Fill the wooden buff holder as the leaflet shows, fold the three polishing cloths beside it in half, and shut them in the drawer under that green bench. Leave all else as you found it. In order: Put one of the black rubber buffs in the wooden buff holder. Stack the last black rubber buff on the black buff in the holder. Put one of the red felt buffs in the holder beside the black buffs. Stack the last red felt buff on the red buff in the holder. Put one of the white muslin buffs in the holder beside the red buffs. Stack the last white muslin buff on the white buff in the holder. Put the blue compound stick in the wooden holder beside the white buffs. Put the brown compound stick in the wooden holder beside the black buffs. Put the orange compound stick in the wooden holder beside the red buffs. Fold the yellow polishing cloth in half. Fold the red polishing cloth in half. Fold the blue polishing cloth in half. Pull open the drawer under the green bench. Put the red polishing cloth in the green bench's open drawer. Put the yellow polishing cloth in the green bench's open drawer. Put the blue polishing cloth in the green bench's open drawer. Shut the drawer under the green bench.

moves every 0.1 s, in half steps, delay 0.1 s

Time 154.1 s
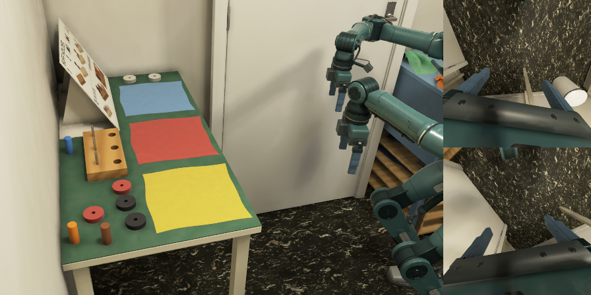C534 R601678597500600500498500400110e641631661 L590676508500600500498500400110e637632451

hold
E490500
E465499
E431498
E401498
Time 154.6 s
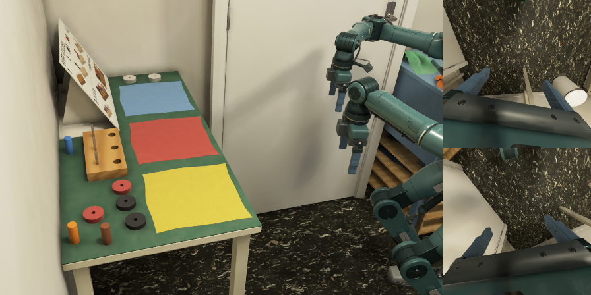C534 R601678597500600500498500400110e641631661 L590676508500600500498500400110e637632451

E384498
E387498
E408498
E442499
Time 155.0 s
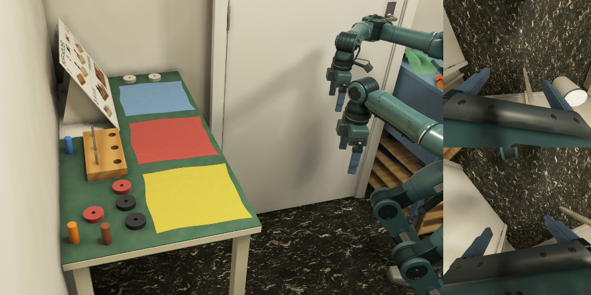C534 R601678597500600500498500400110e641631661 L590676508500600500498500400110e637632451

hold
hold
hold
hold
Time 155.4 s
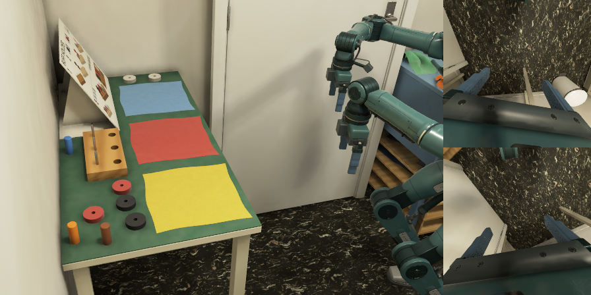C534 R601678597500600500498500400110e641631661 L590676508500600500498500400110e637632451

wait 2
E502501
E519514
E548537
E582564
E607584
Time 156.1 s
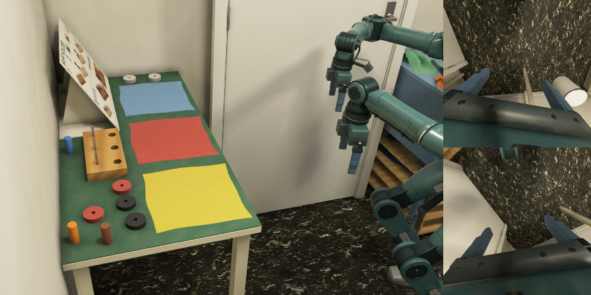C534 R601678597500600500498500400110e641631661 L590676508500600500498500400110e637632451

E617592
E609585
E582565
hold
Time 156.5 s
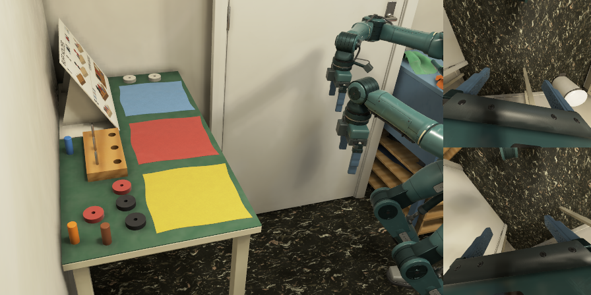C534 R601678597500600500498500400110e641631661 L590676508500600500498500400110e637632451

hold
hold
hold
hold
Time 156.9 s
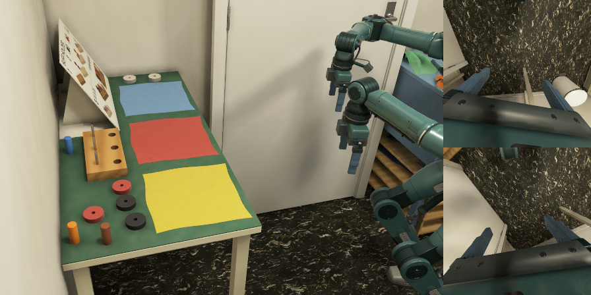C534 R601678597500600500498500400110e641631661 L590676508500600500498500400110e637632451

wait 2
R500498500 L500498500
R500488500e500488500 L500488500e500488500
R500472500e500472500 L500472500e500472500
R500458500e500460500 L500458500e500460500
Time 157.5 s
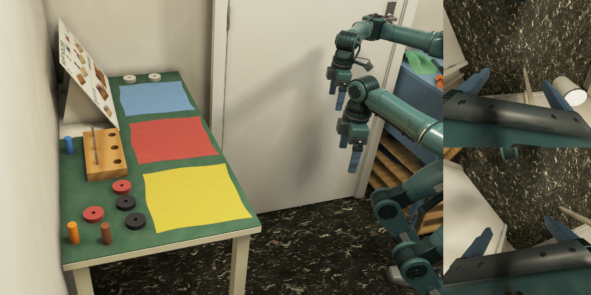C534 R601675597500600500498500400110e641628661 L590673508500600500498500400110e637629451

R500448500e500454500 L500448500e500454500
R500448500e500454500 L500448500e500454500
R500456500e500458500 L500456500e500458500
R500460500e500460500 L500460500e500460500
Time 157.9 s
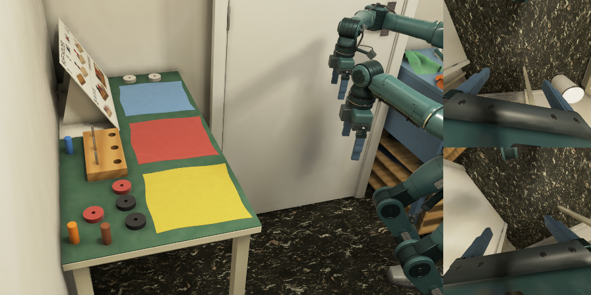C534 R601664597500600500498500400110e641619660 L590663508500600500498500400110e637620451

R500462500e500460500 L500462500e500460500
R500462500e500460500 L500462500e500460500
R500462500e500460500 L500462500e500460500
R500466500e500462500 L500466500e500462500
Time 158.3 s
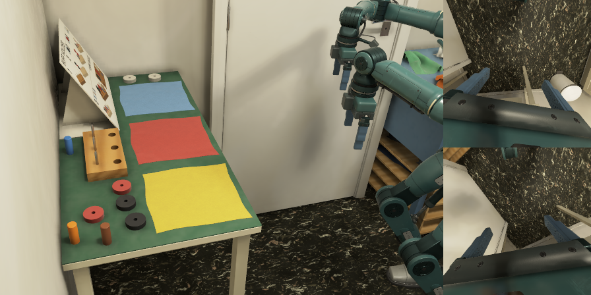C534 R601656597500600500498500400110e641610660 L590654508500600500498500400110e637611451

R500478500e500470500 L500478500e500470498
hold
hold
R500500500
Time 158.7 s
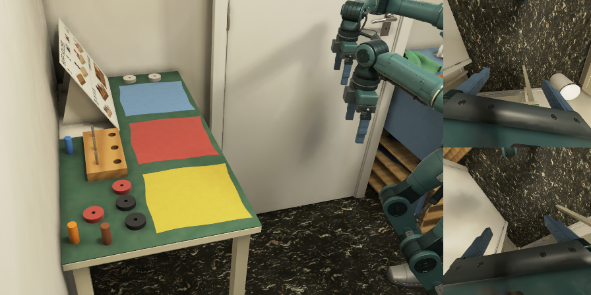C534 R601653597500600500498500400110e641606661 L590652508500600500498500400110e637607451

L500496500
hold
R500498500500502500500 L500498500500498500500
R500498500500504500500 L500500500500496500500
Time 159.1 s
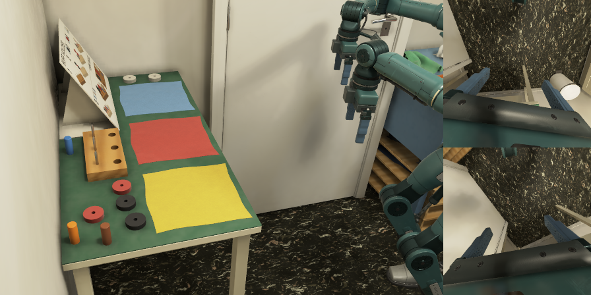C534 R601653597500600500497500400110e641606661 L590651508500600500498500400110e637607451

R500500502500508502500 L500500500500492502500
R500500502498514502500 L502500498502486502500
R500500504498518502500 L502500498502482502500
R498498504498522504500 L502500498502478504500
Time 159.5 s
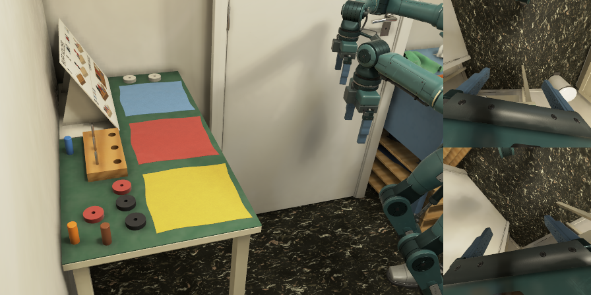C534 R601653598498600499488499401110e642606661 L590651508498600501508501400110e638607450

R498500504498526504500 L504500498502474504500
R500500506498532504500 L504500496504470504500
R500498506496534504500 L504502496504466504500
R498498506496534506500 L504502496502464506500
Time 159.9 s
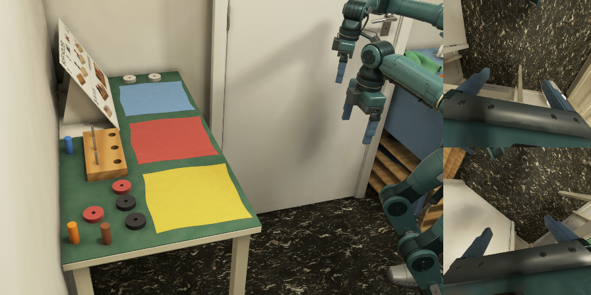C534 R601653599495600498466496406110e643606663 L591652507495600502529504405110e640608448

R498500508498536506500 L504500496502464506500
R500500508498536506500 L504500496504466504500
R500498506496534504500 L504500496504466504500
R498498506496534504500 L504500496504466506500
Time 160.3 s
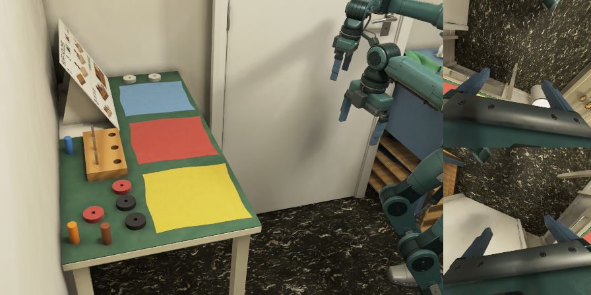C534 R601652600490599498443492418110e645607665 L592652506490600503553507416110e642608446

R498500508498534506500 L504500496502466506500
R500500508498536506500 L504500496502464504500
R500498508496536504500 L504500496504464504500
R498498508496534504500 L504502496504466506500
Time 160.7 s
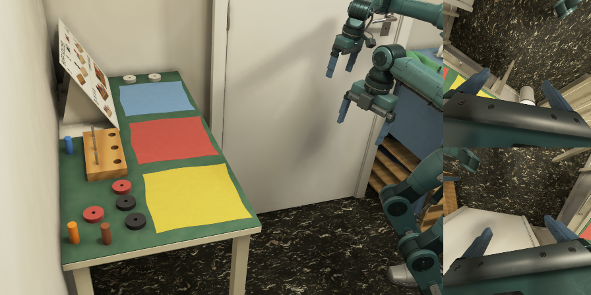C534 R601652602486599499424488436110e647607667 L592652505486599502573512433110e643609444

R498500508496534506500 L504502494504466506500
R500500508496534506500 L504502494504466504500
R500500508494534506500 L504500496506466504500
R500500508492534506500 L504500498508466504500
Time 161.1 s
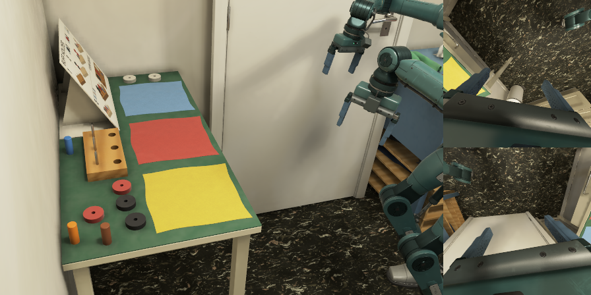C534 R601652604481598500411483458110e648607669 L593652504482598501587517454110e645609442

R500500508492534504500 L504500496510466506500
R500500508492534504500 L504502496508466506500
R500502508492534506500 L504502496508466504500
R500502508490534506500e514496514 L504500498510466504500
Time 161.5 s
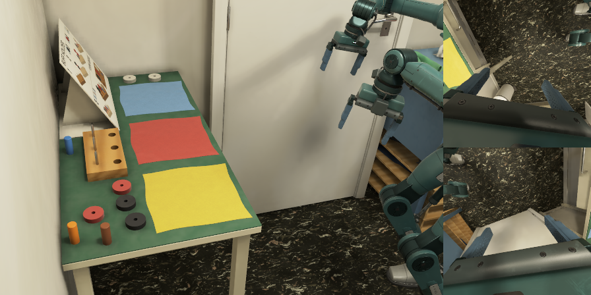C534 R601652605477597499404477484110e651608671 L594652503478597503595523480110e647610440

R500500508490532504500 L504500496510468506500
R500500508492534504500 L504502494508468506500
R500502508492534506500 L504502496508466504500
R500502508492532506500 L504500496508466504500e508496494
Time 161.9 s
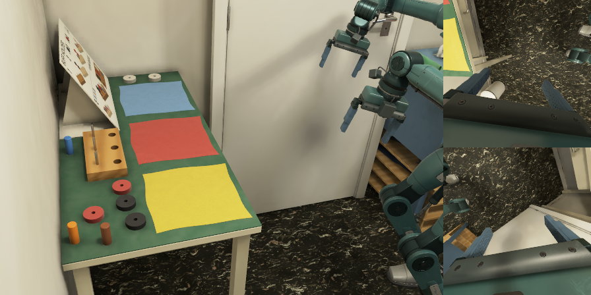C534 R601653607473596499404473510110e653608673 L595652502473596503596527505110e650611438

R500500510490534506500 L506500496510466506500
R500500510490534506500 L504502494510466506500
R500502510492534504500 L504502494508466504500
R500502510492534504500 L504500494508466504500
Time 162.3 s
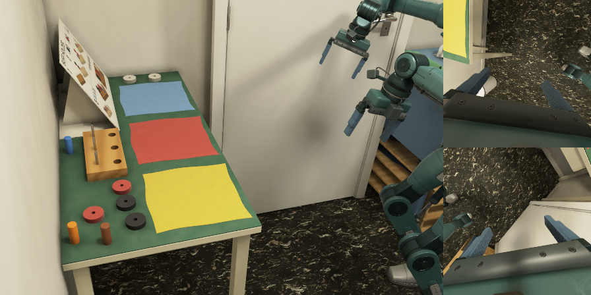C534 R601653609469595499411471536110e655609674 L596653501469595502590529532110e652611437

R500502510490534506497 L504500494510468506497
R500500508488534506500 L506502494512468506500
R500500508488532504496 L506502496512468504494
R500500508488530504500 L504502496514468504500
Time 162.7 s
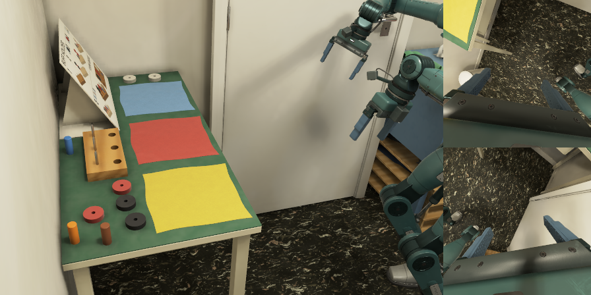C534 R601653611465594500424472559103e657610676 L597653500465594502579529555103e654612435

R500502508486532506495 L504500496514468504496
R500502508484532506500 L504500494514468506500
R500500508486532506496 L504500494514468506495
R500500510486532506500 L504502494514468504500
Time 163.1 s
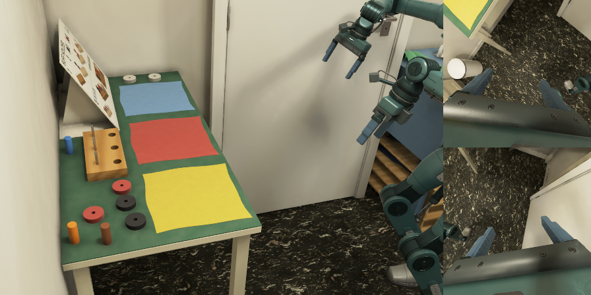C534 R601653613460592499442476578094e660611678 L598653499460592503561524575094e657613433

R500502508486530506496 L504502496514470504496
R500502510486532504500 L504500496516468506500
R500500510486532504495 L506500494516468506496
R500500508486532506500 L504500494514468504500
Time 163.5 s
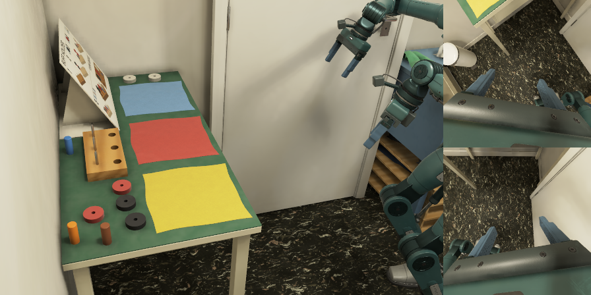C534 R601653615457590499463483592085e663612679 L599653498456590504541516590086e660614431

R500502508484532506496 L504502494514468504495
R500502510484530506500 L504502494514470506500e512498494
R500500510486528504497 L504500494514472506497
R500500508488526504500 L504500494512474504500
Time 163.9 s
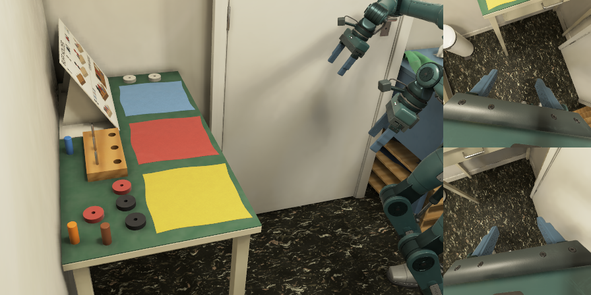C534 R601653617453588499486493599078e666613681 L600653496452588503519507598078e662614430

R500500506490522504500 L504502494510478502500
R500500504492518504500 L502500496508482502500
R500500504494514502497 L502500498506486502500
R500502504498508500500 L502500498504492502500
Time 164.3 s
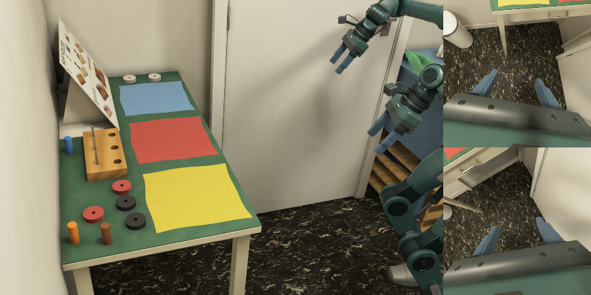C534 R601653618450587501500499600075e667614681 L600653495450587502505501600078e663614430

R500502502498506500500 L502500498502496500497
R500500500 L500500500500498500500
hold
hold
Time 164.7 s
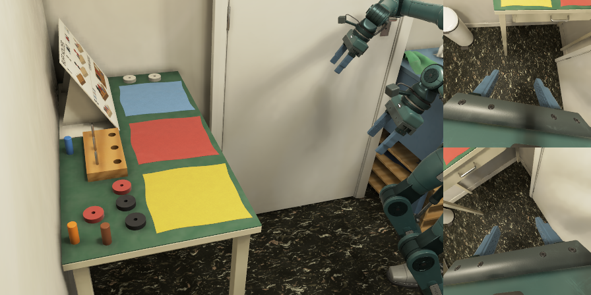C534 R601654618450587501503500600075e667614681 L600653495450587501503500600075e664614429

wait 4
Re498518496
Re500538496
Re498550490
R500500500e498552488 L500500500
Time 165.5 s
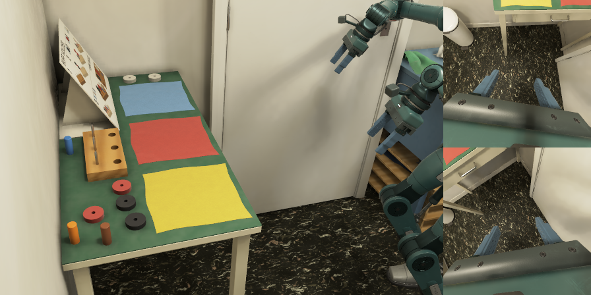C534 R601653618450587501503500600075e667620680 L600653495450587501503500600075e664615429

Re498554484
R500502500e497556482
Re497560478
Re497564472
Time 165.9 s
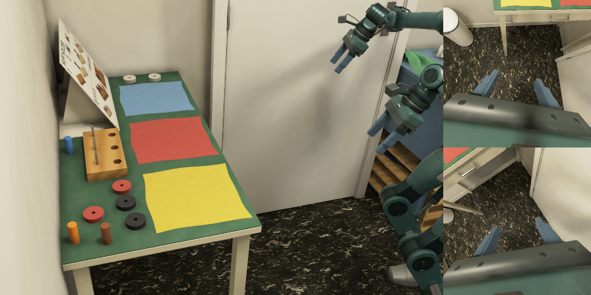C534 R601654618450587501503500600075e666633677 L600654495450587501503500600075e664615429

R500500498502498500500e497566466
Re495566460
R500500498500500500500e495566454
Re495568448
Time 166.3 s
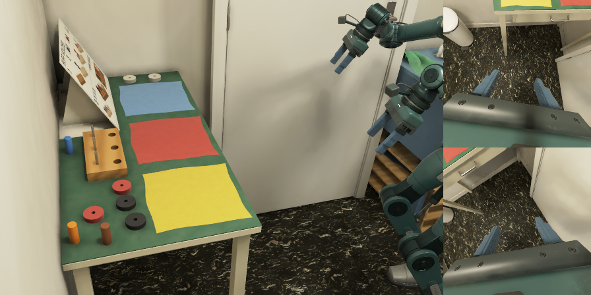C534 R601653618450587501502500600075e666647668 L600654495450587501503500600075e664615429

R500502500e494564442
Re494560440
Re497538456
hold
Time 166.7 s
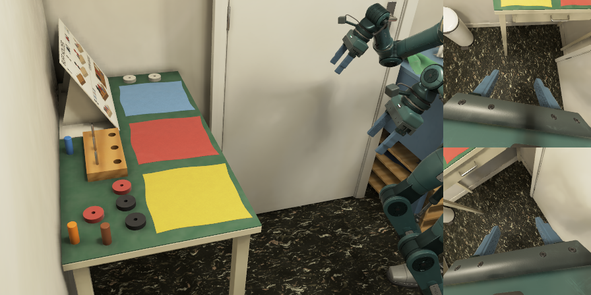C534 R601654618450587501503501600075e665659657 L600654495450587501503500600075e664615429

hold
hold
hold
E501498
E501481
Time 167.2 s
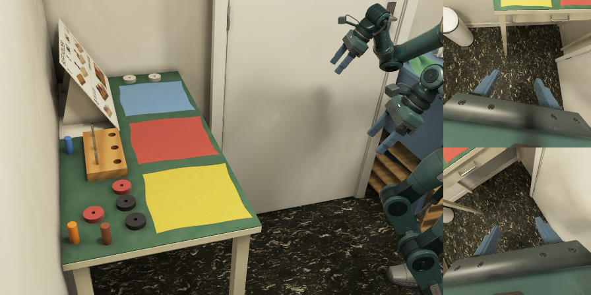C534 R601654618450587501503500600075e665659657 L600653495450587501503500600075e664615429

E500451
E500420
E500401
E500403
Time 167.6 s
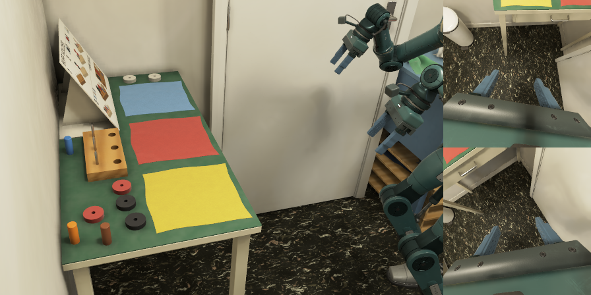C534 R601654618450587501503500600075e665659657 L600653495450587501503500600075e664615429

E500426
hold
hold
hold
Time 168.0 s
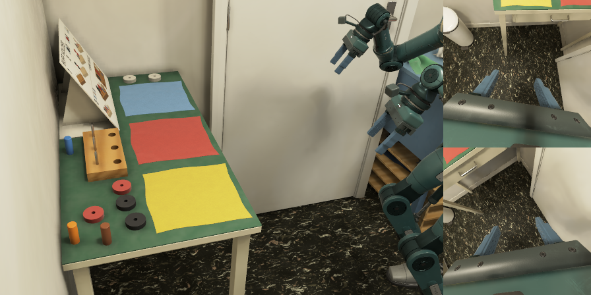C534 R601654618450587501503500600075e665659657 L600653495450587501503500600075e664615429

hold
hold
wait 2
B502500501
B510498505
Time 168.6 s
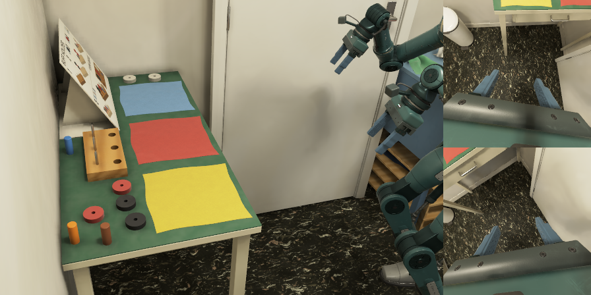C534 R601654618450587501503500600075e664659657 L600653495450587501503500600075e663615429

B520496510
B531494516
R498502500 B541493521
B549492525
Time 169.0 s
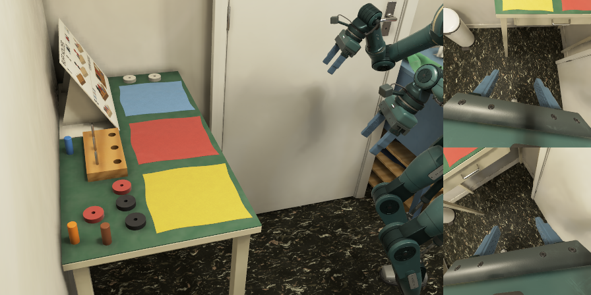C534 R589653616450586499499500600075e648659657 L593653493450587499499500600075e657615430

B555491529
B561490532
B564489533
B566489534
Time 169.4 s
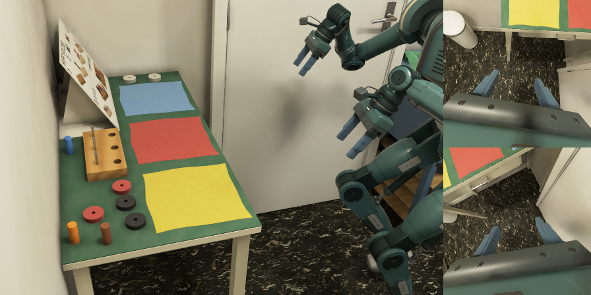C534 R559653609450587495490500600075e613659655 L574653487450587495490500600075e643615430

B566490535
B566490534
B561490532
B556491529
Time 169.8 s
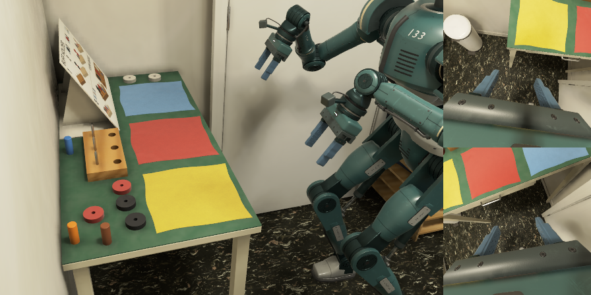C534 R526654597451587490480500598075e575659649 L553654478451587490480500598075e628615428

B549492526
B541493522
B533494517
B523496512
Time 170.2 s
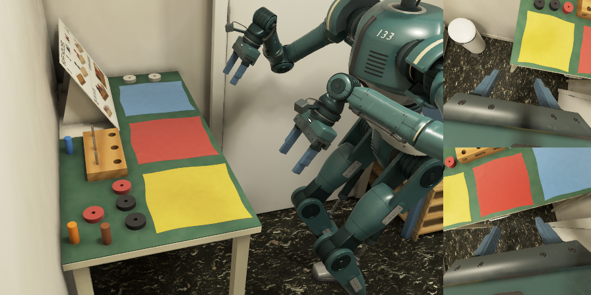C534 R503654587452587486473500596075e550659642 L539654470452587486473500596075e618615426

B511498506
hold
hold
hold
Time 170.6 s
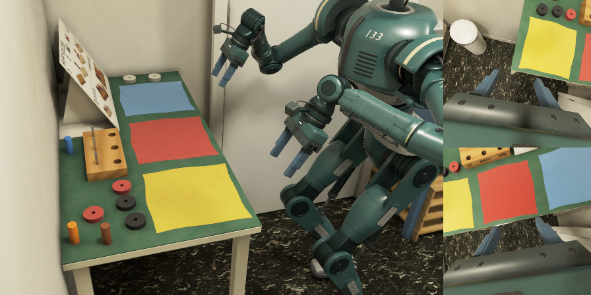C534 R498653585452587485471500596075e547659641 L536653468452587486471500596075e617615425

hold
hold
hold
B503500500
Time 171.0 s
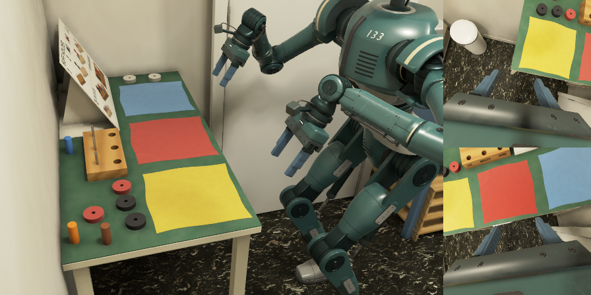C534 R498654585452587485471500596075e547659641 L536653468452587486471500596075e617615425

B514500500
B529499500
B543499501
B552499501
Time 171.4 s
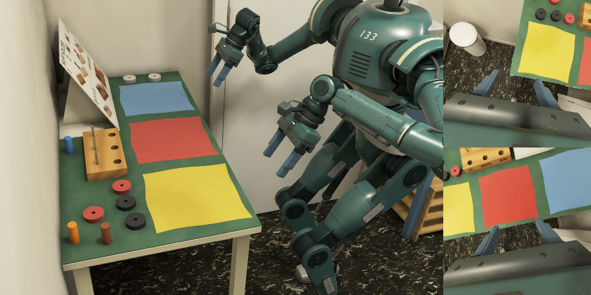C534 R488653582452586485471500596075e536659639 L526653465452586485471500596075e607615422

B557499501
B559499501
B556499501
B549499501
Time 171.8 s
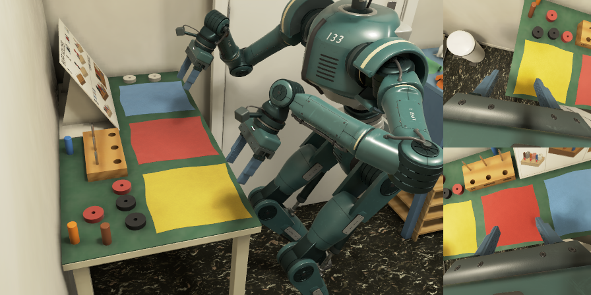C534 R464654574452587485471500596075e512659631 L502654458452587485471500596075e583615416

B537499500
B523500500
hold
hold
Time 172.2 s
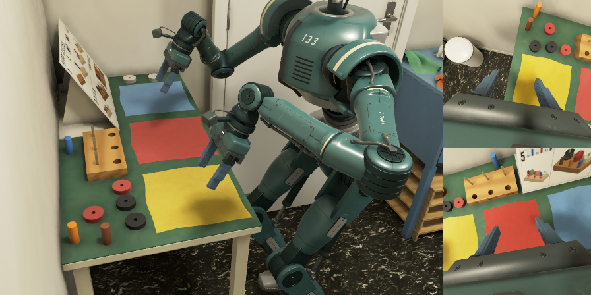C534 R453654571452587485471500596075e501659628 L491654455452587485471500596075e572615412

B499500500
B502500500
B504500500
B505500500
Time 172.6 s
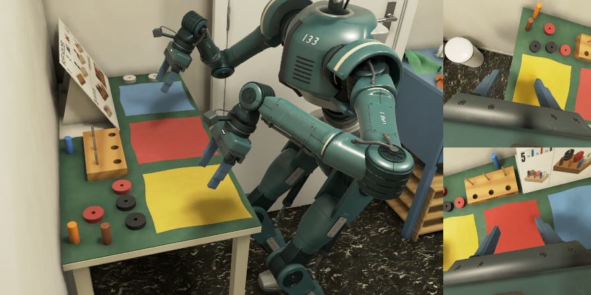C534 R453654571452587485471500596075e501659628 L491654455452587485471500596075e572615412

B506500500
B507500500
B507499500
B507499500
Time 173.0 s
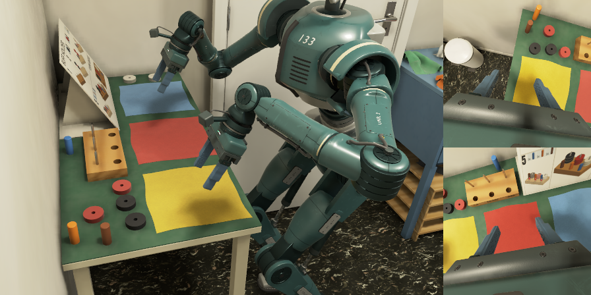C534 R450654570452587485471500596075e498659627 L488654454452587485471500596075e569615412

B508500500
B509500500
B510500501
B510500501
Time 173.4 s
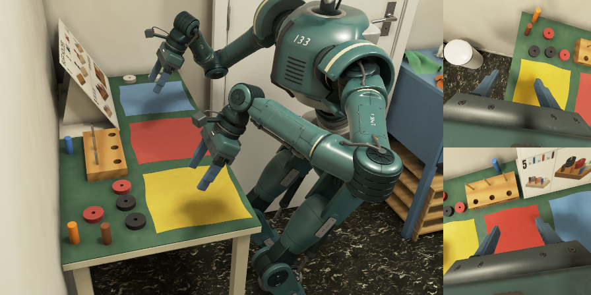C534 R446654569452587485471500596075e494659626 L485654453452587485471500596075e566615411

B510500500
B510500500
B510500500
B511500500
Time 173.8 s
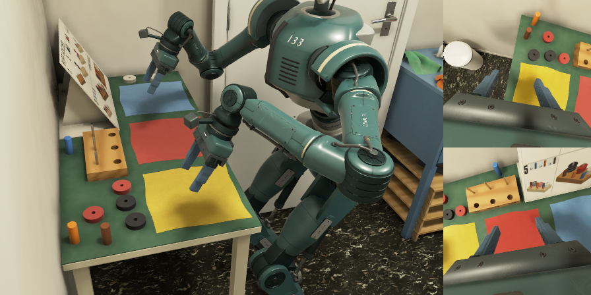C534 R442654568452587485471500596075e490659625 L481653452452587485471500596075e562615409

B511500500
B511499500
B511499500
B511500500
